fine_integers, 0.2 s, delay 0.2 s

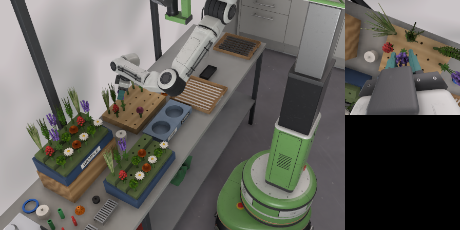R 769 229 903, 29 17 -94, 51 -86 0, 33. Base. Camera -285 1319 2192, 40 -59 -70, -85 -52 -5
76852,22938,90285,-29012,-7929,-5077,3334,0,0,0

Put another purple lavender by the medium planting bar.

76222,23354,94703,-29000,-7927,-5067,3155,-6,8,0
